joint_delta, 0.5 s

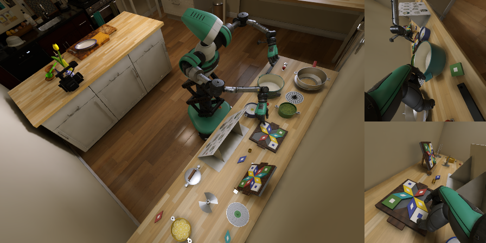R joints 96 16 -105 61 49 -89 141, 692 -185 81, 41 -5 -91, 11 -99 10, 30, tips 15 15 124, 15 77 126, 6 43 74, -10 40 66, -21 39 60. L joints 34 89 -27 113 107 -49 -67, 493 329 144, 43 13 -89, -27 96 1, 39, tips 15 -10 124, 15 -84 125, 6 -43 74, -10 -41 66, -22 -39 59. Torso joints 237. Base. Camera 849 -991 1260, -47 32 -82, 75 63 -19

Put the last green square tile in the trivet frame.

R570594526651545504301499t500501500i500500500m500501500r500500500l500500500 L457426465489560440261500t500500500i500500500m500500500r500500500l500499500 B500500500
